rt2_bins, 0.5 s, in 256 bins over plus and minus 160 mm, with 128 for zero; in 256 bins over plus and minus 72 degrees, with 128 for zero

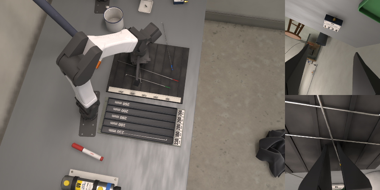R 262 -76 14, -2 34 -94, -100 -9 -1, 16. L 301 296 123, 72 -2 -70, -12 98 -15, 75. Camera 303 -595 1032, -2 35 -94, 100 4 -1

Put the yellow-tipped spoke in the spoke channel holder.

0 126 128 128 129 129 128 255 128 128 128 128 128 128 0
